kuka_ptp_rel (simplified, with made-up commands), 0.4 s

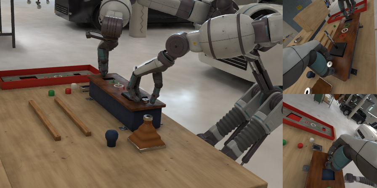R joints 139 16 -112 93 -82 109 -11, 716 -38 124, 0 0 -100, -14 -99 0, 33, tips 22 31 153, 30 84 154, 5 85 154. L joints 1 107 22 120 97 -37 1, 638 358 123, 0 0 -100, -81 59 0, 32, tips 21 -32 153, 30 -84 154, 5 -85 154. Torso joints 348. Base. Camera 1107 1713 606, -30 -90 -31, -95 30 6

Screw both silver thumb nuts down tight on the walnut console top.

R: PTP_REL {A1 2.17, A2 3.06, A3 -1.02, A4 9.12, A5 -12.24, A6 -6.35, A7 -18.25}
R: GRIP(32.8)
L: PTP_REL {A1 -2.63, A2 -1.05, A3 4.19, A4 6.38, A5 -27.49, A6 -9.65, A7 44.52}
L: GRIP(32.3)
